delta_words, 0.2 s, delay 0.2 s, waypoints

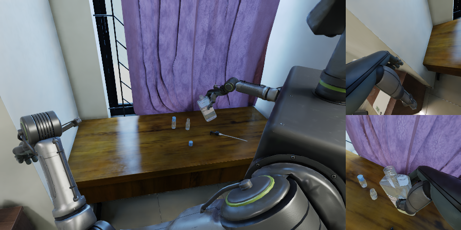R 268 698 1214, -30 95 -11, -28 2 96, 40, tips 18 27 147, 25 85 149, 4 84 149, -15 81 145, -33 82 130. L -402 526 476, 0 100 0, 84 0 -54, 114, tips 18 13 147, 25 -124 148, 5 -124 149, -15 -125 145, -33 -123 122. Camera 1638, 2 54 84, 100 -4 0

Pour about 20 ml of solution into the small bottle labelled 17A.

R left 5 down 8 near 1 tipaway 5 ccw 1 tipright 19 close 14t500531490i500480495m500491497r501494498l500500500 L right 0 tipaway 0
